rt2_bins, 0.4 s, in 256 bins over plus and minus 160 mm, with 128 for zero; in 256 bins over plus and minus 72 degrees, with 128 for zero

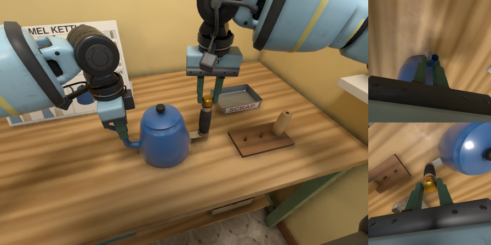R 544 -168 968, 0 1 -100, 27 96 1, 29. L 545 57 900, -1 0 -100, 100 6 -1, 14. Camera 218 -21 1231, 68 -18 -71, -25 -97 0

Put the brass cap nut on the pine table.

0 127 128 132 128 128 150 254 128 128 128 128 128 128 233
